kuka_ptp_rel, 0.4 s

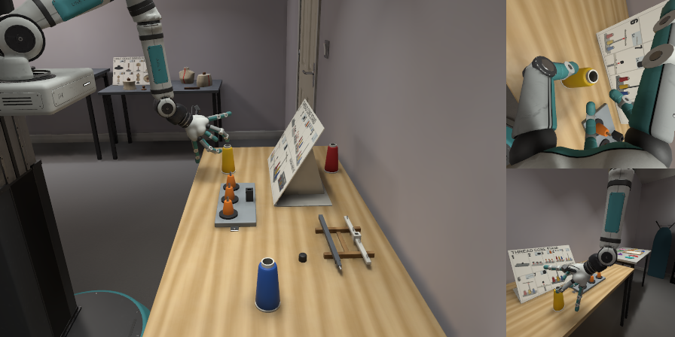R joints -35 58 117 12 -45 89, 558 308 132, 70 31 -64, 41 -91 0, 70, tips 0 -43 147, 113 -37 129, 25 34 147, -25 35 146, -111 -36 131. Torso joints 850. Base. Camera 655 -1058 589, 2 92 -39, 100 -3 -2

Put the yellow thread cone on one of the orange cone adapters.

PTP_REL {A1 0.63, A2 5.53, A3 -6.31, A4 -0.52, A5 0.78, A6 -0.15}
GRIP(52.1)
SET_thumb({thumb_x 0.0, thumb_y 7.7, thumb_z -0.1})
SET_middle({middle_x -4.6, middle_y -6.5, middle_z -0.1})
SET_ring({ring_x 3.6, ring_y -6.3, ring_z -0.1})
